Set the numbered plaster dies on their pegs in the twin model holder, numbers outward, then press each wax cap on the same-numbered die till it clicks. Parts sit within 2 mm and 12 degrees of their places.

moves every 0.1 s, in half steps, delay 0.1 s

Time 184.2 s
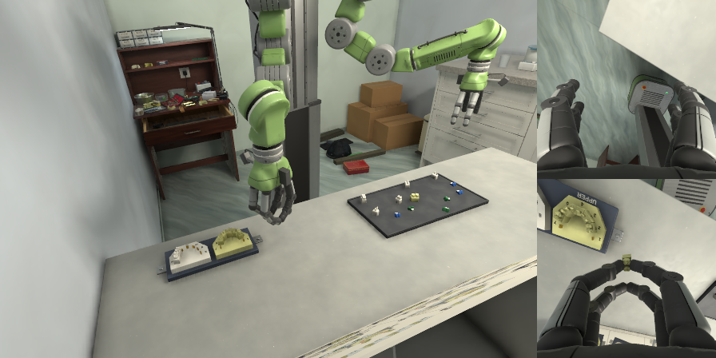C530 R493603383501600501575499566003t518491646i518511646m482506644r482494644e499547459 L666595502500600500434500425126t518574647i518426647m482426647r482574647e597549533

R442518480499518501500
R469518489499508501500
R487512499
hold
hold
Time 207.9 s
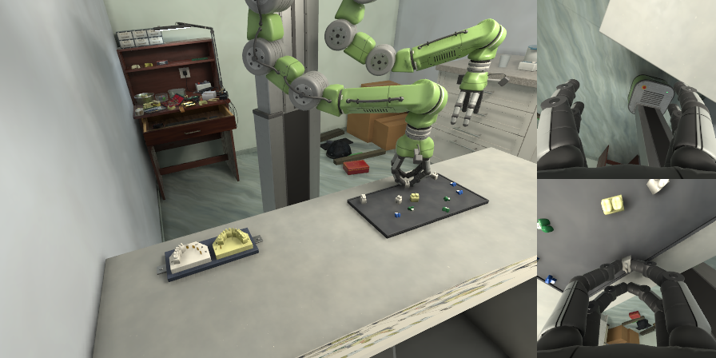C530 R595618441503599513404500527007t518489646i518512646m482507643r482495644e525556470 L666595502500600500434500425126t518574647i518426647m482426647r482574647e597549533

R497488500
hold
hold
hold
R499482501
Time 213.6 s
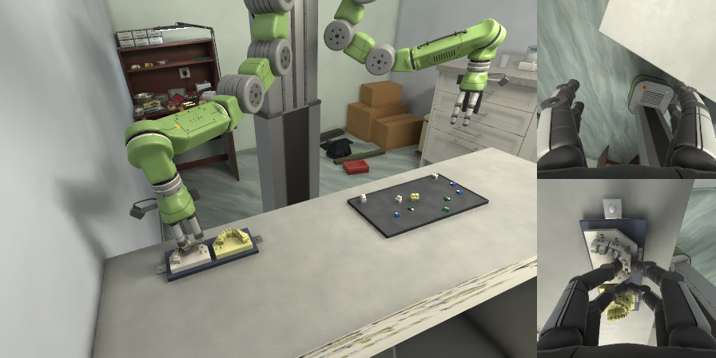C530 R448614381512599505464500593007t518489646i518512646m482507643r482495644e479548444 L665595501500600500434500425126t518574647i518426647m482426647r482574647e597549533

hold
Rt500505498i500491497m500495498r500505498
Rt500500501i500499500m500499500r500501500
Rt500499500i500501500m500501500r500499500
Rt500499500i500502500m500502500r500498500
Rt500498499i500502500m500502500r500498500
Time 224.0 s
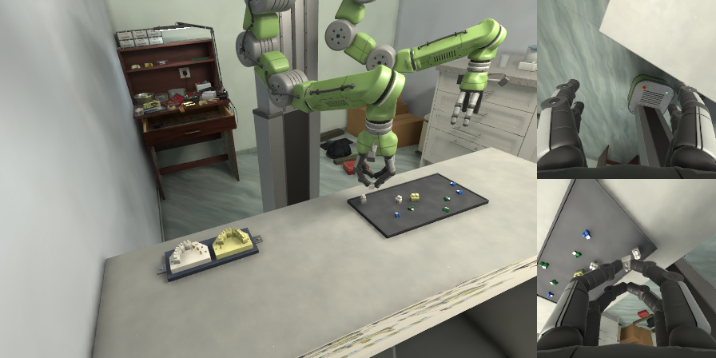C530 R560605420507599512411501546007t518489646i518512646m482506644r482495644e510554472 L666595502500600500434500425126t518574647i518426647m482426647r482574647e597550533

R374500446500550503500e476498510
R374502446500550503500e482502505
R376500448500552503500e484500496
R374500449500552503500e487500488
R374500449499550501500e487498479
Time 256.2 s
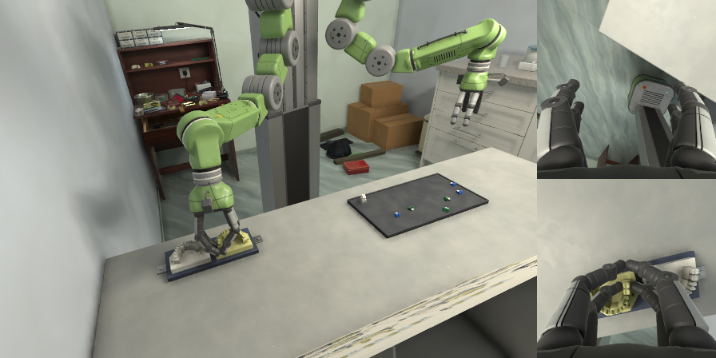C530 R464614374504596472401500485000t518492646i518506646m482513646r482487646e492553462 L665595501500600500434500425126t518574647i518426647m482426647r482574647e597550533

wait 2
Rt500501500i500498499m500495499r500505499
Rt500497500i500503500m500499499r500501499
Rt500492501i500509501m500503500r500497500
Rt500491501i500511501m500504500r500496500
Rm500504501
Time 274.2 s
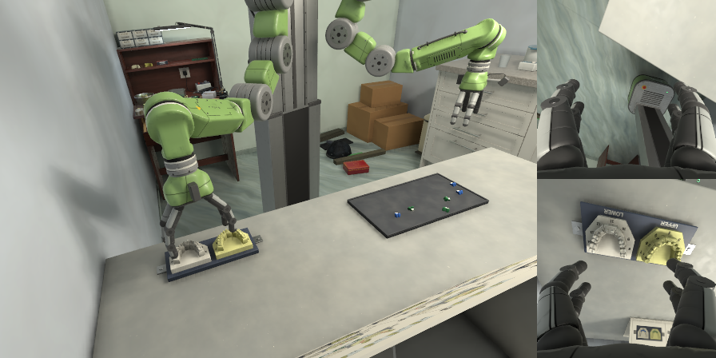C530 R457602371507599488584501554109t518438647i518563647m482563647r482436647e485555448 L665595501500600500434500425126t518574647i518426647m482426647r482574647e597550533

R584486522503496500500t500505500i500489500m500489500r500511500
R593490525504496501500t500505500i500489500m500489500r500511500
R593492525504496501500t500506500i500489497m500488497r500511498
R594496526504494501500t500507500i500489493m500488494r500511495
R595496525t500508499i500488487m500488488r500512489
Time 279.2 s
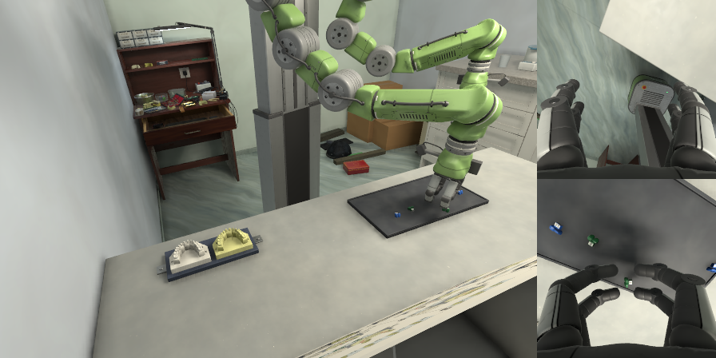C530 R603618409495600505569500573019t518482631i518517631m482517631r482483631e544552452 L666595502500600500434500425126t518574647i518426647m482426647r482574647e597550533

R499512501
R497514500
R497516503
R502510504
R504504507
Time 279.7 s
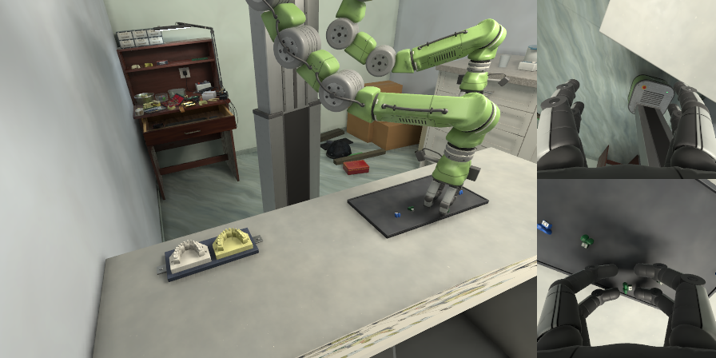C530 R604622409495600505568500573019t518482631i518517631m482517631r482483631e545553452 L666595502500600500434500425126t518574647i518426647m482426647r482574647e597550533

R504500507
R503500508
R502498507
R499498504
R496500499
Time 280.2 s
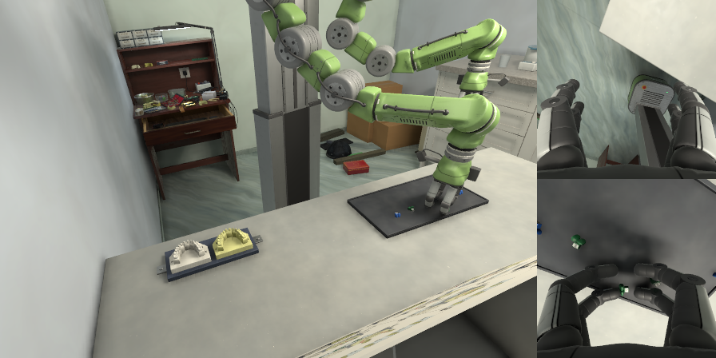C530 R605623411495600505568500573019t518482631i518517631m482517631r482483631e546553452 L666595502500600500434500425126t518574647i518426647m482426647r482574647e597550533

R494502497
R494504497
R496506499
hold
hold
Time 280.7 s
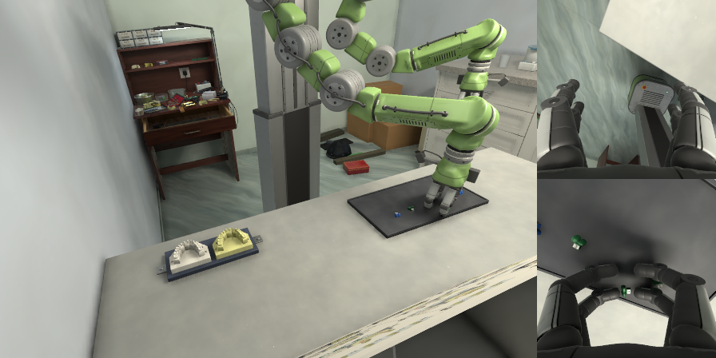C530 R605624410495600505569500573019t518482631i518517631m482517630r482483630e545553452 L666595502500600500434500425126t518574647i518426647m482426647r482574647e597550533

hold
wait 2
Rt500506500i500495500m500495500r500505500
hold
Ri500495500
Rt500503500i500495500m500495500r500505500
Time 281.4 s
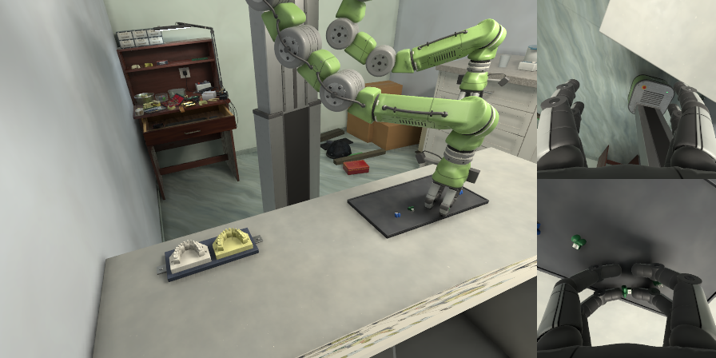C530 R605624410495600505569500573010t518487631i518514631m482514630r482486630e545553452 L666595502500600500434500425126t518574647i518426647m482426647r482574647e597550533

Rt500503500i500495500m500500501r500500501
Rt500503500i500495500m500501500r500499500
Rt500503500i500495500m500501500r500499500
Rt500504500i500495500
Rt500504500
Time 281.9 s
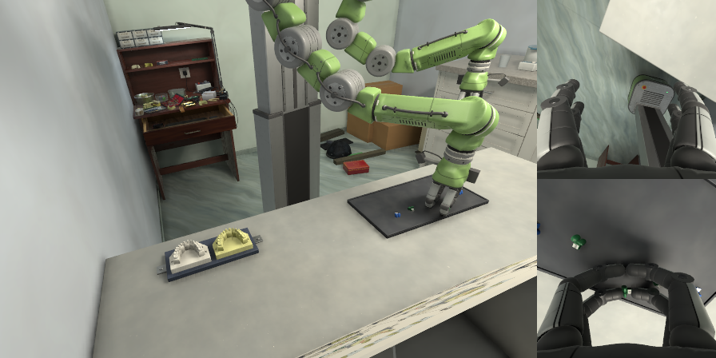C530 R605624410495600505568500573000t518492631i518507631m482513630r482487630e545553452 L666595502500600500434500425126t518574647i518426647m482426647r482574647e597550533

Rt500499499i500499499m500499500r500501500
R497496503t500500498i500496497m500497499r500503499
R497490503
R497484500t500502499m500497499r500503499
R497484500
R497488500
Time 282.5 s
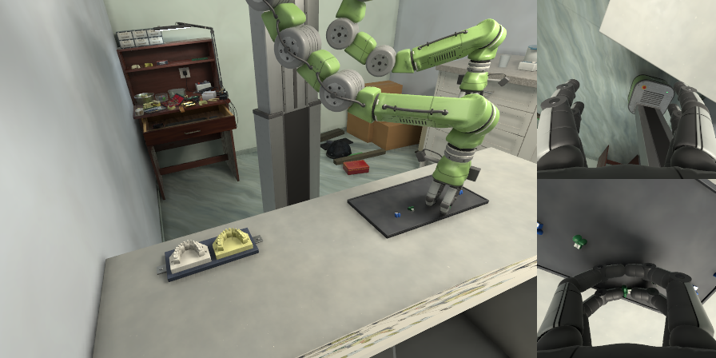C530 R605623411495600505568500573000t518492630i518505630m482513630r482487630e545553452 L666595502500600500434500425126t518574647i518426647m482426647r482574647e597550533

hold
hold
hold
hold
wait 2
R496478502
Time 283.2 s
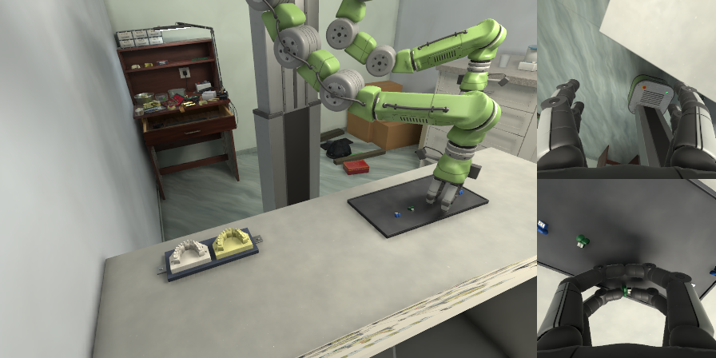C530 R605621410495600505568500573000t518492630i518505630m482513630r482487630e545553452 L666595502500600500434500425126t518574647i518426647m482426647r482574647e597550533

R493458502
R477446498499496499500
R453446494500492500500
R415452488500482500500
R384464483500474503500
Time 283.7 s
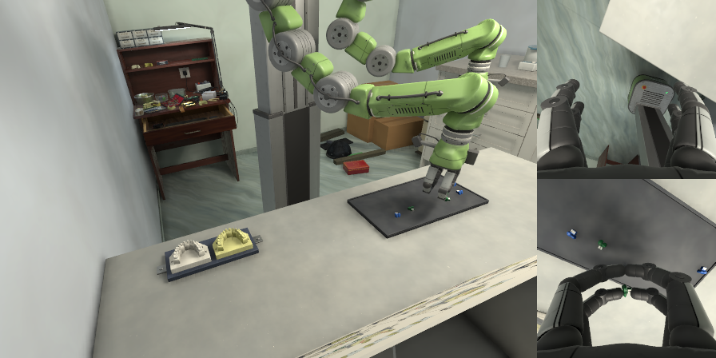C530 R599610410495600504565500576000t518492630i518505630m482513630r482487630e541554453 L666595502500600500434500425126t518574647i518426647m482426647r482574647e597550533

R365478482500470503500
R361486481500468503500
R359492479500468503500i500498499
R359494479500468503500
R359496479500468503500t500501500
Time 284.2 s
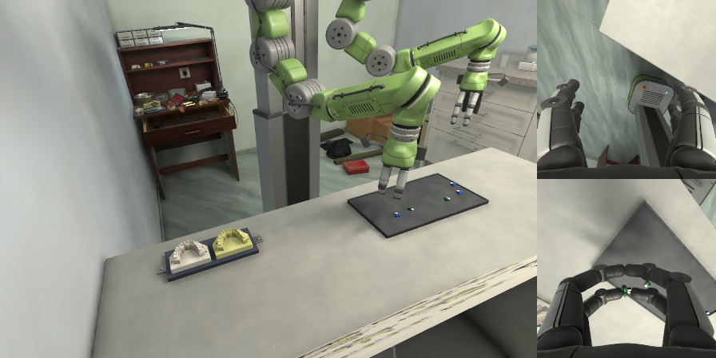C530 R565605404495600502543501590000t518492630i518505630m482513630r482487630e522559460 L666595502500600500434500425126t518574647i518426647m482426647r482574647e597550533

R359498479500468503500
R359498479500468503500t500501499
R358500481500468503500
R358500481500470503500
R358502481499470501500
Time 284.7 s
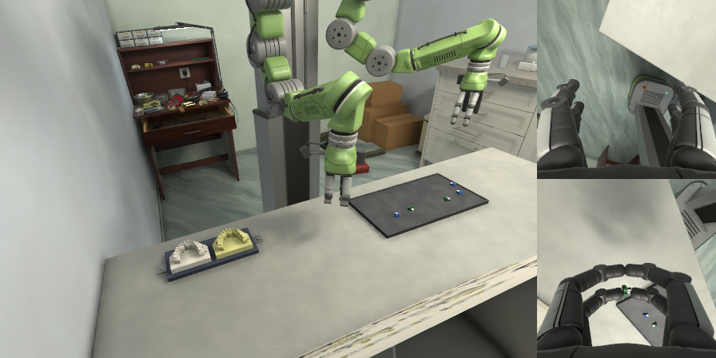C530 R529605398494600500516501599000t518492630i518505630m482513630r482487630e508559468 L666595502500600500434500425126t518574647i518426647m482426647r482574647e597550533

R359502479499468501500
R361502481500468503500
R361502481499468504500
R360506482497468503500
R360508482499470501500
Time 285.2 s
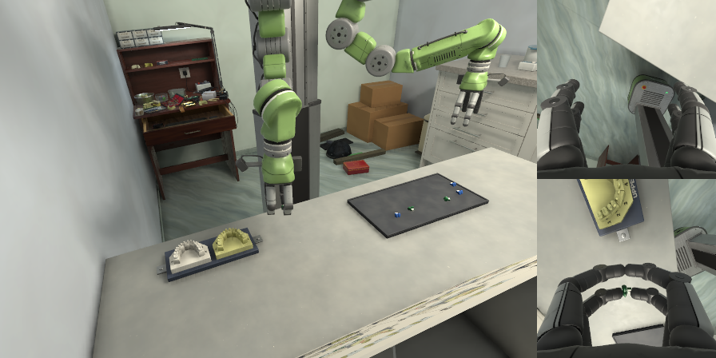C530 R494605392494600498488501599000t518492630i518505630m482513630r482487630e501558469 L666595502500600500434500425126t518574647i518426647m482426647r482574647e597550533

R365508482499472501500
R382512484499474501500
R405516487497480503500
R438520493499488504500
R466520498500494503500
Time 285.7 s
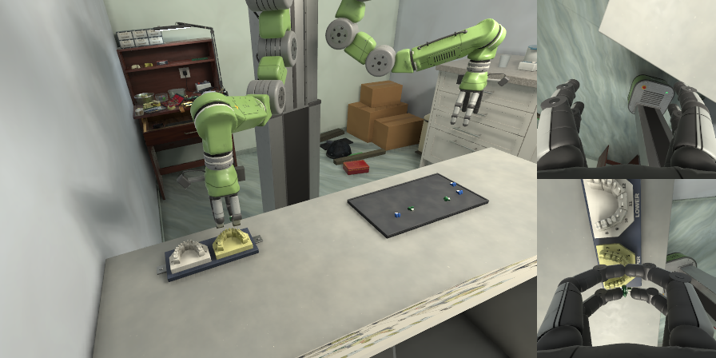C530 R465608388495600496468502595000t518492630i518505630m482513630r482487630e494557463 L665595501500600500434500425126t518574647i518426647m482426647r482574647e597550533

R486512500i500497499
hold
hold
Rt500502499i500497498
hold
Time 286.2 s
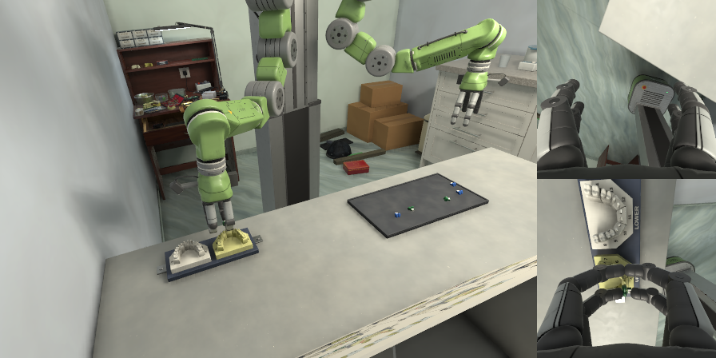C530 R462611387494600496466502594000t518492630i518505631m482513630r482487630e493557461 L666595501500600500434500425126t518574647i518426647m482426647r482574647e597550533

Rt500501499i500498498
hold
hold
hold
hold
R501500501
R503500503
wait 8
R499504501
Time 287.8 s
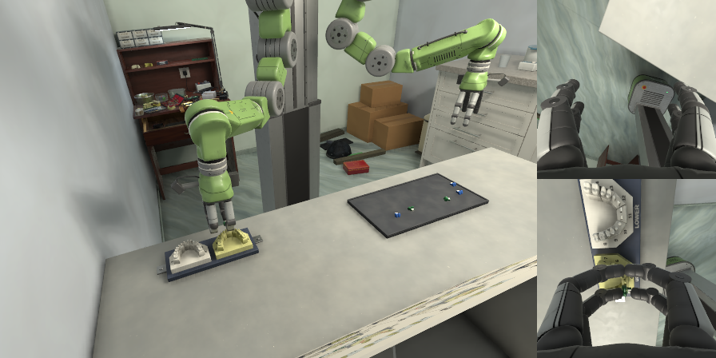C530 R463611387494600496466502594000t518492630i518505630m482513630r482487630e493557462 L666595501500600500434500425126t518574647i518426647m482426647r482574647e597550533

R499510501
R499512501
R499510501
R499510501t500502500
R500508503
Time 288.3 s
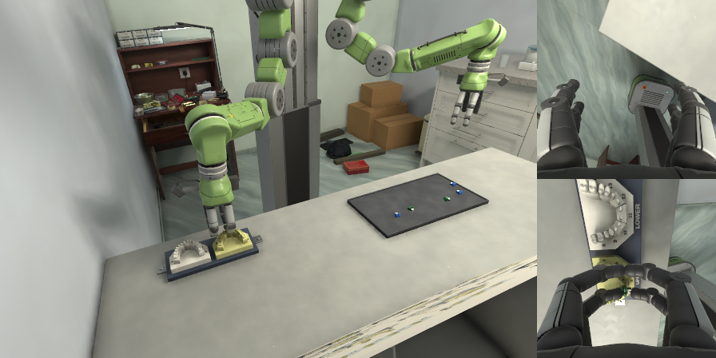C530 R462613387494600496466501594000t518492630i518505630m482513630r482487630e493558462 L666595501500600500434500425126t518574647i518426647m482426647r482574647e597550533

R500508503
R500508503t500501499
R500506503
hold
hold
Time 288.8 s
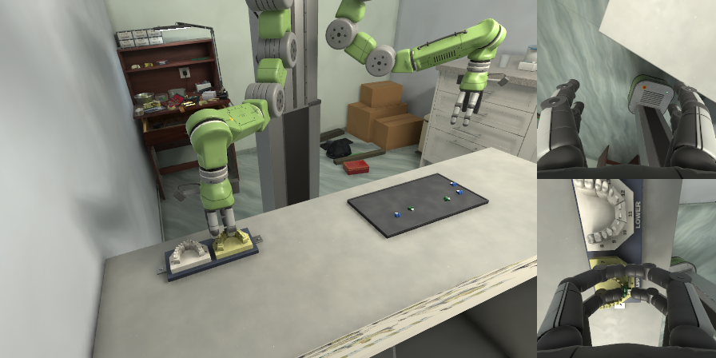C530 R463615387494600496466501594000t518492630i518505630m482513630r482487630e493558462 L666595501500600500434500425126t518574647i518426647m482426647r482574647e597550533

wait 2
Rt500501500i500499499m500498499
Rt500497500i500504500m500500499r500500499
Rt500493501i500509500m500503500r500497500
Rt500492501i500511500m500504500
Ri500508501m500503501r500497501
hold
Rr500499500
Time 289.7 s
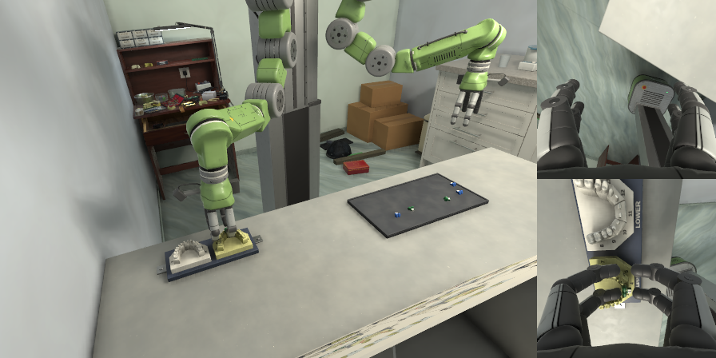C530 R463615387494600496466502594014t518484631i518515630m482516630r482484630e493558462 L666595501500600500434500425126t518574647i518426647m482426647r482574647e597550533

Ri500501500
R499494501
R499488501500498500500
R500484500
R500484500503498500500
R500488500503498500500
